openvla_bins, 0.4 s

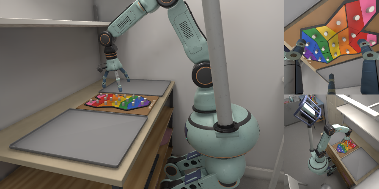R -135 -54 1058, 15 91 38, -29 -33 90, 142, tips 0 -82 147, 71 41 147, -71 41 147. Base. Camera 404, -4 -94 -33

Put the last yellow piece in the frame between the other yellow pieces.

127 108 109 121 101 124 255 128 128 128 128 128 128 128 128 128 128 128 128
